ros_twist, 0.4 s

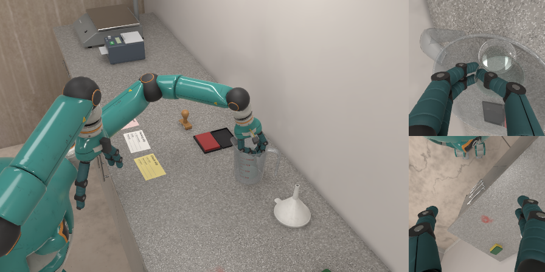R 299 56 1236, 0 0 -100, 0 100 0, 126, tips 0 -75 146, 12 74 147, -12 74 147. L 552 563 1012, 26 20 -95, -78 -54 -32, 0, tips 0 8 144, 12 -5 145, -12 -5 146. Camera 779 -524 1914, -28 74 -61, 93 36 1

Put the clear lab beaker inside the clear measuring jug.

right_twist: {linear: {x: 0.000, y: 0.000, z: 0.000}, angular: {x: 0.00, y: 0.00, z: 0.00}}
right_gripper: {position: 0.126}
right_thumb: {thumb_x: 0.000, thumb_y: 0.000, thumb_z: 0.000}
right_index: {index_x: 0.000, index_y: 0.000, index_z: 0.000}
right_middle: {middle_x: 0.000, middle_y: 0.000, middle_z: 0.000}
left_twist: {linear: {x: 0.007, y: 0.007, z: -0.008}, angular: {x: 0.18, y: -0.23, z: 0.00}}
left_gripper: {position: 0.000}
left_thumb: {thumb_x: 0.000, thumb_y: 0.000, thumb_z: 0.000}
left_index: {index_x: 0.000, index_y: 0.000, index_z: 0.000}
left_middle: {middle_x: 0.000, middle_y: 0.000, middle_z: 0.000}
